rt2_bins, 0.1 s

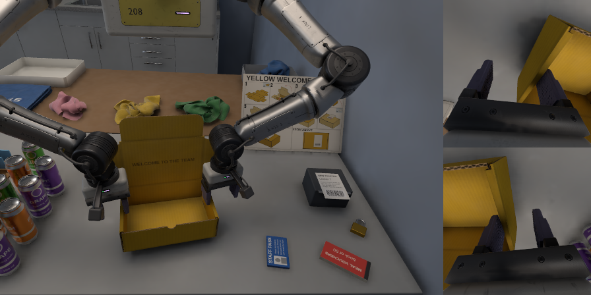R 410 -133 119, 1 4 -100, 21 -98 -4, 48. L 370 143 108, 0 -3 -100, 27 -96 2, 72. Base. Camera 907 42 664, -80 14 -59, 14 99 6

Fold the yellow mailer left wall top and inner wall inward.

0 128 169 121 135 126 127 145 110 83 131 117 125 107 37 128 128 128
